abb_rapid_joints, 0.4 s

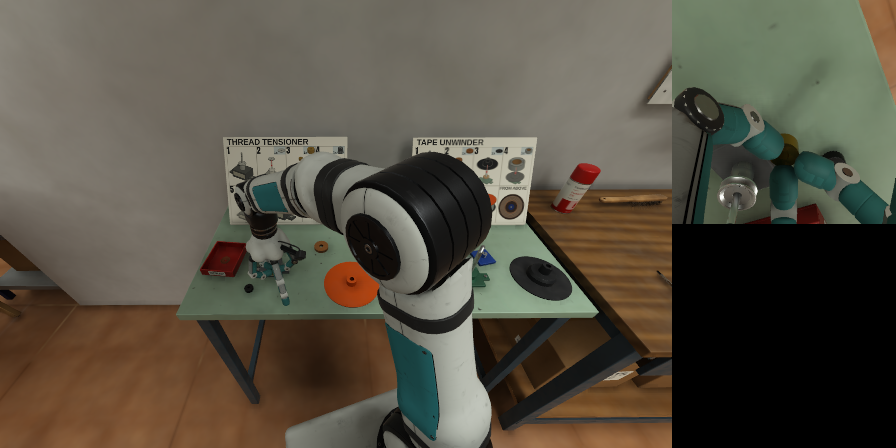R joints -22 13 107 0 59 -58, 512 184 66, 0 0 -100, 18 98 0, 13, tips 0 -15 132, 100 -33 139, 9 12 132, -9 12 132, -101 -32 139. Torso joints 531. Base. Head -17 41. Camera 21 162 645, 72 -22 -66, -30 -96 0
MoveAbsJ [-22.1,13.5,107.4,-0.1,59.1,-57.6], vmax, fine, tool0;
g_MoveTo 13.1;
Set_thumb [0.0,-14.5,131.7];
Set_index [100.2,-32.9,138.5];
Set_middle [8.5,12.1,131.8];
Set_ring [-8.6,11.5,131.9];
Set_little [-100.6,-32.4,139.1];
Set_torso [530.6];
Set_base [0.0,0.0,0.0];
Set_head [-17.2,41.3];

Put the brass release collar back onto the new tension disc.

MoveAbsJ [-20.6,18.5,93.0,-0.1,68.6,-59.0], vmax, fine, tool0;
g_MoveTo 10.4;
Set_thumb [0.0,-13.6,130.9];
Set_index [100.2,-33.0,138.5];
Set_middle [7.7,11.1,131.1];
Set_ring [-7.6,10.0,131.2];
Set_little [-100.6,-32.3,139.1];
